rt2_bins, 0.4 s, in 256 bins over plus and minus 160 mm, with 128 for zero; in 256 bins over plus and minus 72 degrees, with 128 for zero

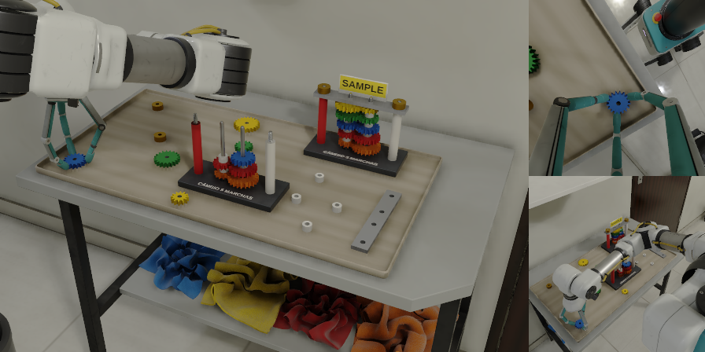R 403 108 18, 0 0 -100, -50 86 0, 38, tips 0 -23 199, 24 15 199, -21 12 198. Base. Camera -379 -822 739, 71 43 -55, 52 -85 0

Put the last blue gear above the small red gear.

0 128 126 151 128 129 116 221 128 128 128 128 128 128 128 128 128 128 128 128
